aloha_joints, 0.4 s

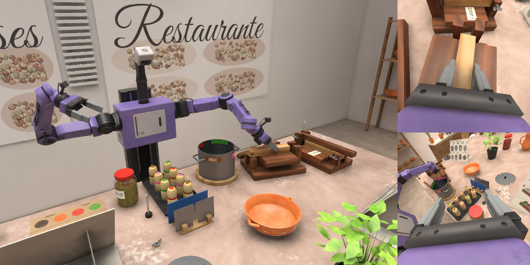R joints 147 95 81 108 107 91 -43, 418 -340 431, 56 72 -40, 75 -65 -11, 94. L joints 111 54 62 79 26 105 65, 619 515 136, 21 67 -71, 95 -30 0, 40. Torso joints 633. Base. Camera 1561 -490 752, -81 46 -37, 51 86 -3
[1.943, 0.947, 1.077, 1.382, 0.456, 1.829, 1.136, 0.42, 2.561, 1.658, 1.414, 1.883, 1.871, 1.584, -0.743, 1.00, 0.633, 0.000, 0.000, 0.000]

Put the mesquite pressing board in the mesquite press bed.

[1.935, 0.950, 1.075, 1.393, 0.448, 1.824, 1.154, 0.01, 2.562, 1.663, 1.415, 1.885, 1.870, 1.588, -0.746, 1.00, 0.633, 0.000, 0.000, 0.000]
